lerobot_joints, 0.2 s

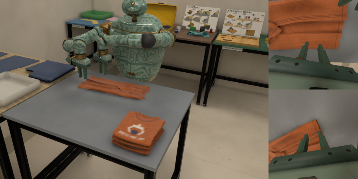R joints 91 29 -64 93 134 -141 -58, 561 -151 72, -4 1 -100, -15 -99 0, 31. L joints 118 0 -97 94 130 -99 111, 452 -72 76, 3 0 -100, -20 -98 -1, 30. Torso joints 181. Base. Camera 1673 699 686, -81 -36 -45, -42 91 3
{"right_j1.pos": 91.0, "right_j2.pos": 29.2, "right_j3.pos": -63.9, "right_j4.pos": 92.5, "right_j5.pos": 133.6, "right_j6.pos": -140.9, "right_j7.pos": -57.8, "right_grip.pos": 28, "left_j1.pos": 118.0, "left_j2.pos": 0.3, "left_j3.pos": -97.2, "left_j4.pos": 93.7, "left_j5.pos": 130.3, "left_j6.pos": -99.2, "left_j7.pos": 111.0, "left_grip.pos": 28, "t1.pos": 181.3, "forward.pos": 0.0, "left.pos": 0.0, "turn_left.pos": 0.0}

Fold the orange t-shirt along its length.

{"right_j1.pos": 90.9, "right_j2.pos": 29.6, "right_j3.pos": -64.5, "right_j4.pos": 92.1, "right_j5.pos": 132.4, "right_j6.pos": -139.4, "right_j7.pos": -64.6, "right_grip.pos": 28, "left_j1.pos": 118.6, "left_j2.pos": -5.9, "left_j3.pos": -98.4, "left_j4.pos": 87.8, "left_j5.pos": 130.7, "left_j6.pos": -97.7, "left_j7.pos": 116.6, "left_grip.pos": 28, "t1.pos": 181.6, "forward.pos": 0.1, "left.pos": 0.0, "turn_left.pos": 0.0}
